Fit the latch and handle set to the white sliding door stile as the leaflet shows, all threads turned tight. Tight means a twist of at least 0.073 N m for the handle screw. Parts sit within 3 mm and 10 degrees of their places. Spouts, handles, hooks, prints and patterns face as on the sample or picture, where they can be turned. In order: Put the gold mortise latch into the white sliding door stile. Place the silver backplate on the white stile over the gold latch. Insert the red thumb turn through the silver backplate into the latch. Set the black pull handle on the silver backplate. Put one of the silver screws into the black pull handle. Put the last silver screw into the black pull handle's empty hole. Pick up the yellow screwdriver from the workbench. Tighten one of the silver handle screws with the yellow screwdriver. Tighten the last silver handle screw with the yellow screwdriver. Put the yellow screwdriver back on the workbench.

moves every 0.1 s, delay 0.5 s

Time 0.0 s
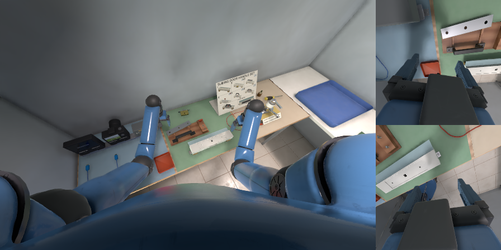C558 R592682356500600500600500509094e568648284 L463682365500600500600500509094e455642287

hold
B502499498
B506496492
B511492484
B517488477
B522484470
B526481464
B528479460
B531477457
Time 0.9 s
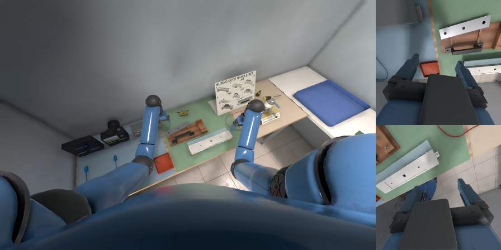C558 R593682356500600500600500509094e568648284 L463682365500600500600500509094e455643287

B532476455
B532476454
B531477455
B530478457
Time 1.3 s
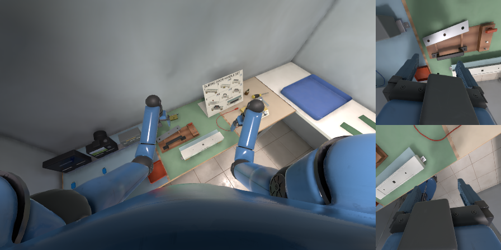C558 R592682356500600500600500509094e566648283 L463682365500600500600500509094e453642285

B527480461
B524482466
B520486472
R499498498 B515489478
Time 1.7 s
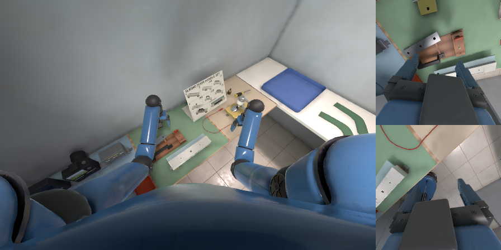C558 R592682356500600500600500509094e566648283 L463682365500600500600500509094e453642284

B510493486
B505497494
hold
hold
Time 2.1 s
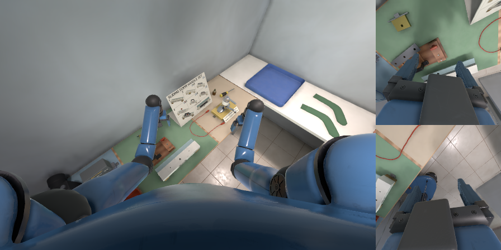C558 R592682355500600500600500509094e566648282 L462682364500600500600500509094e453642285

R499500499 L499501499
R500506500e500506500 L500506500e500506500
R501512500e500512500 L501511501e500512500
R501513501e500514500 L501512501e500513500
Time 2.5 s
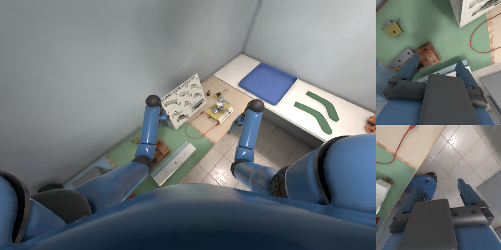C558 R592682355500600500600500509094e567648283 L462682364500600500600500509094e454642287

R500507501e500508501 L501506500e500508500
L500501499
hold
hold
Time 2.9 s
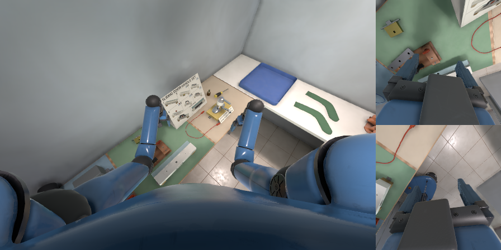C558 R592682356500600500600500509094e568647284 L463682365500600500600500509094e455642288

hold
R501500500 L493504501500498501460
L484510502501496501460
L471517503503493501460
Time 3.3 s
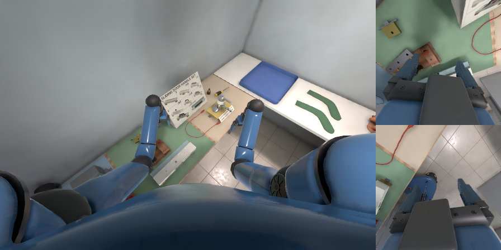C558 R592682356500600500600500509094e568648283 L463682365500600500600500509094e455642287

L459523503504489502500
L451527504504487503500
L448529504505487503460
L448530504506487503474
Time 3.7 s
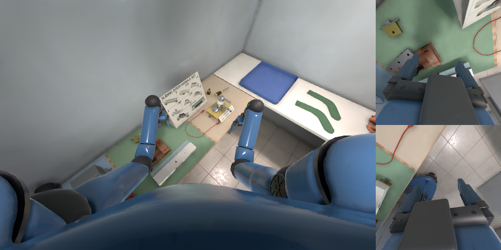C558 R592682356500600500600500509094e568648284 L459684365499600501599501512094e454643287

L448530505506486503500
L447530505506486503500
L447529505506487502500
L450527505506487502500
